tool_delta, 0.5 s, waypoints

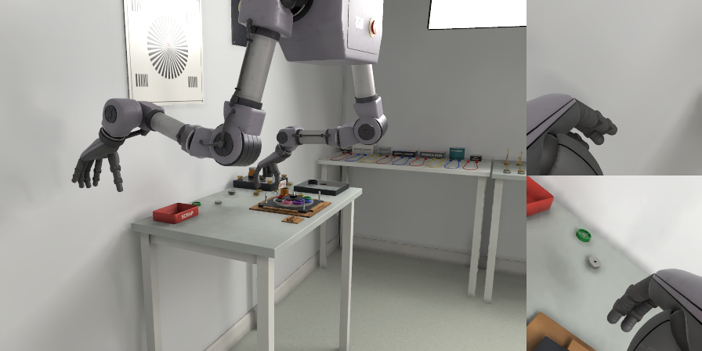R 14 352 1646, 0 100 0, -88 0 48, 65, tips 15 8 125, 24 87 125, 5 89 125, -11 40 66, -27 37 59. L -430 244 1152, 0 100 0, 84 0 -54, 96, tips 15 12 123, 26 -105 124, 5 -106 125, -16 -106 122, -40 -102 103. Base. Camera 434, 0 19 98, 100 0 0

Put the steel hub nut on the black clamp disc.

R547626519500500500475t500513500i499486500m500486500r500500500l500500500 L500500500500500500500 B500500500
